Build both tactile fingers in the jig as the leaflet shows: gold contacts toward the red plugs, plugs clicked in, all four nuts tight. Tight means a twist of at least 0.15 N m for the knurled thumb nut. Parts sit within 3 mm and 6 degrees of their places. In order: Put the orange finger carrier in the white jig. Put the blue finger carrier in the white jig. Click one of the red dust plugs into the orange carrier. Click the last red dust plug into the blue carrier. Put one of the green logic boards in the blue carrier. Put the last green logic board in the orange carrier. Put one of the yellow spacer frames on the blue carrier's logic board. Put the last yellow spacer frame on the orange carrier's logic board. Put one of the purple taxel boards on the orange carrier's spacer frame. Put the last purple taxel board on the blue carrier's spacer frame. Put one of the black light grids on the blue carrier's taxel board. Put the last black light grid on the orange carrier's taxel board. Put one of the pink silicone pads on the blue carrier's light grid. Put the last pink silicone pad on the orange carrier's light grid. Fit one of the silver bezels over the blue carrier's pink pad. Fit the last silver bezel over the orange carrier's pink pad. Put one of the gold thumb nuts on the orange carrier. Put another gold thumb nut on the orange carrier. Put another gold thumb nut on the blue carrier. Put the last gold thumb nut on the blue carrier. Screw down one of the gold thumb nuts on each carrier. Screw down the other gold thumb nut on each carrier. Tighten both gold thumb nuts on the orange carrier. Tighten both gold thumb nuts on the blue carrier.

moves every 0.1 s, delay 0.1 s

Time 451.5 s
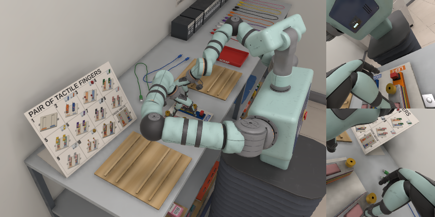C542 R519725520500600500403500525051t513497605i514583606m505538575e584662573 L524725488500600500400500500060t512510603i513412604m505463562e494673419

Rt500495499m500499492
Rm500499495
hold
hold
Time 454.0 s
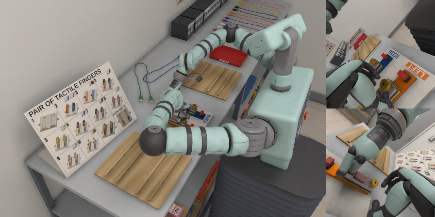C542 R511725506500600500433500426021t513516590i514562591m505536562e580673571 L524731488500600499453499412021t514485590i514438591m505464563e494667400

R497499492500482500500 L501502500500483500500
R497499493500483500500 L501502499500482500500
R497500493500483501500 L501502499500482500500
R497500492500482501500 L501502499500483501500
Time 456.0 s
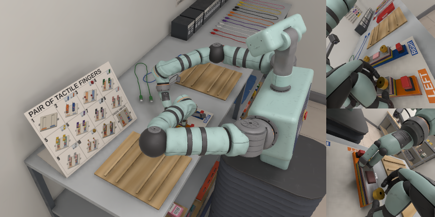C542 R506734498500600500514500401021t513516590i514562592m505536562e564686553 L523734488500600500502500400021t513484590i514437591m505464563e494669400

hold
hold
R501499501
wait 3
R502498500t501505500i501494500 Lt501495500i501505500
Rt501511500i501489500 L502499501t501489500i501511500
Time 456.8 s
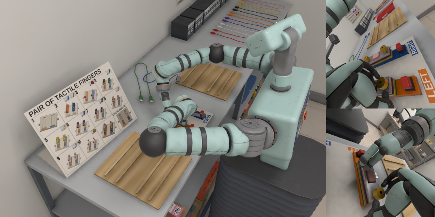C542 R506735498500600500514500401020t513517590i514561592m505536562e564686553 L523734488500600500502500400020t514483590i514438591m505464563e494669400

Rt501511500i501489500 Lt501489500i501511500
Rt501508500i501495500 Lt500498499i500503499m500500499
R501498500t500496499i500499499 L501498500t500493497i501506496m500500497
Rt500503497i501493495m500500498 Lt501486493i502512492
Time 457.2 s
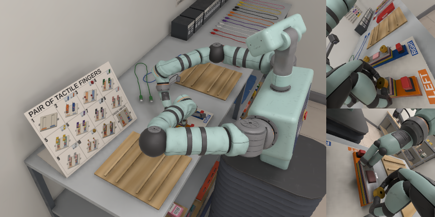C542 R506734498500600500514500401010t514523591i515554592m505536562e564686553 L524734488500600500502500400010t514477590i515445591m505464562e494669400

Rt501510495i503486492m500500497 Lt502485493i503513492m500500497
Rt501515494i503485491 Lt502483492i503515492m500500497
Rm500500497 Lt502487495i502512495
Rt502517492i501483490 Lt501492497i500508497m500500497
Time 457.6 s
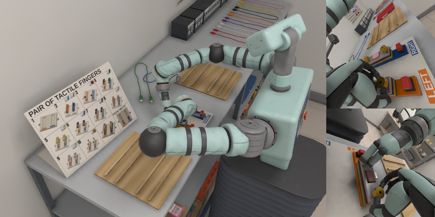C542 R506734498500600500514500401009t514523590i518552591m505536559e564686553 L524734488500600500502500400008t514475590i516446591m505464558e494669400

Rt502517492m500500497
R502499500500503501500i501482490 L501499500500503500500t502490496i502509496m500500497
R502499500500518501500m500500497 L502499500499519500500
R501499500500535500500 L502499500499535500500m500500498
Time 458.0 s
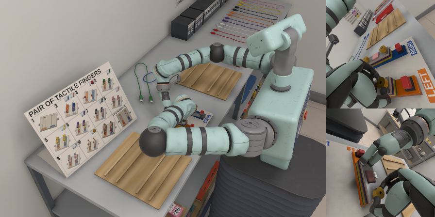C542 R506734498500600501503501400009t514523591i516552592m505537556e566686556 L524734488500600499490499401008t514475590i515446591m505464555e494668400

R501500501500543500500 L501499502500542500500t502489495i502510495m500499498
R502500501500545500500t502517491m500500498 L501499502500544500500t502488494i502512494
R502500501500545500500 L502499502501544500500t502486493i502514493
R502500500499541501500 L502498501501541499500t502484492i502515492
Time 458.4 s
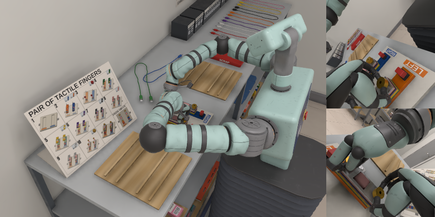C542 R506734498500600502440501420009t514523591i516552592m505537554e572678565 L524734488499600500432499427009t514475590i515446591m505463553e494670405

R502499499498525501500m500501499e502482502 L502498501500526499500t502483491i503516491
L502498501500510500500t503482491i504517491
hold
hold
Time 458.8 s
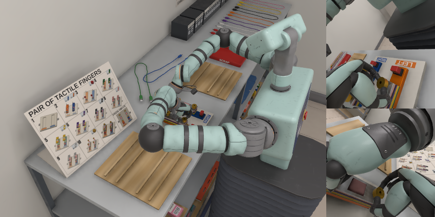C542 R506734498500600500424500435009t514524591i516552592m505537553e573673565 L524734489500600500416500445008t515475591i514446592m505463553e493674408

R502498500
hold
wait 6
Rt503516492i502483490 Li503516491
R501499499500503500500t502508497i501491496 L501499500500502500500t501491496i502508496
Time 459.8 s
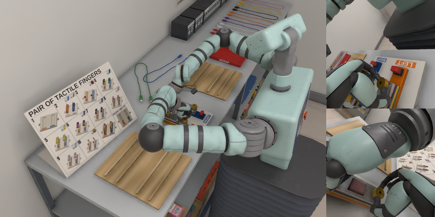C542 R506734499500600500424500435009t514524591i516552592m505537553e573673565 L524734489500600500416500445008t515475591i515446592m505463553e493674408

R501500498500506500500t500499500i499500500 L501499499500505500500t500501500i499500500
R502500498501506500500i500501500 L502499499499505500500i498499500
R501500499501500500500t500498500i500502500 L501499499499500500500t500502500i499498500
R501500499501482500500t500498500i500502500 L500499499500481501500t500502501i499498500
